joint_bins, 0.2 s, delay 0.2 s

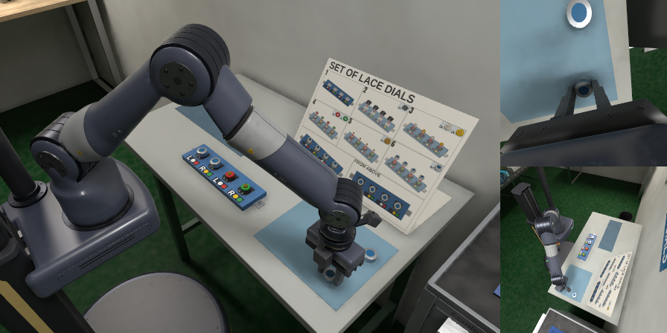R joints 56 62 68 1 50 -57, 370 -449 19, 1 1 -100, 1 -100 -1, 34. Torso joints 525. Base. Camera -6 -703 710, 45 61 -65, 77 -63 -6

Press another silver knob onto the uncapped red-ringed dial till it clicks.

128 122 129 128 133 128 67 128 128 128 128
